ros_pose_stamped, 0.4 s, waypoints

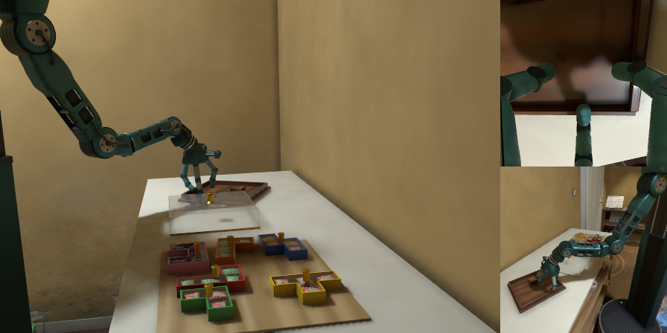R 608 -100 838, 13 -5 -99, -92 38 -14, 64, tips 0 -44 152, 38 22 152, -28 16 150. Base. Camera -682 -1173 1214, 82 55 -18, 55 -83 -3
pose: {position: {x: 0.6085, y: -0.1000, z: 0.8377}, orientation: {x: -0.555, y: 0.829, z: -0.057, w: 0.041}}
gripper: {position: 0.0636}
thumb: {thumb_x: 0.0000, thumb_y: -0.0436, thumb_z: 0.1524}
index: {index_x: 0.0379, index_y: 0.0219, index_z: 0.1523}
middle: {middle_x: -0.0284, middle_y: 0.0164, middle_z: 0.1501}
base: {forward: 0.0000, left: 0.0000, turn_left: 0.000}

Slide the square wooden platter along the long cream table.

pose: {position: {x: 0.5452, y: -0.0491, z: 0.8258}, orientation: {x: -0.579, y: 0.815, z: -0.001, w: -0.002}}
gripper: {position: 0.0883}
thumb: {thumb_x: 0.0000, thumb_y: -0.0435, thumb_z: 0.1524}
index: {index_x: 0.0376, index_y: 0.0223, index_z: 0.1520}
middle: {middle_x: -0.0613, middle_y: 0.0348, middle_z: 0.1522}
